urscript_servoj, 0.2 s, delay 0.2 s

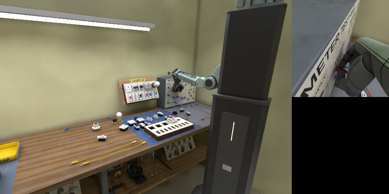R joints -79 30 72 -35 -82 104, 323 648 173, 5 45 -89, 95 -28 -9, 0, tips 20 43 128, 24 67 132, 8 54 76, -13 51 68. Torso joints 766. Base. Camera -1071 -145 551, 74 62 -26, 65 -76 0
servoj([-1.3800, 0.5164, 1.2610, -0.6095, -1.4315, 1.8230])
rq_move(255)
set_thumb([0.020, 0.043, 0.128])
set_index([0.024, 0.067, 0.132])
set_middle([0.008, 0.054, 0.076])
set_ring([-0.013, 0.051, 0.068])
set_torso([0.766])
set_base([0.000, 0.000, 0.0000])

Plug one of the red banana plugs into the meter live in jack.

servoj([-1.3788, 0.5324, 1.2355, -0.6089, -1.4147, 1.8287])
set_thumb([0.025, 0.062, 0.117])
set_index([0.029, 0.047, 0.119])
set_middle([0.008, 0.054, 0.077])
set_base([0.000, 0.000, -0.0001])
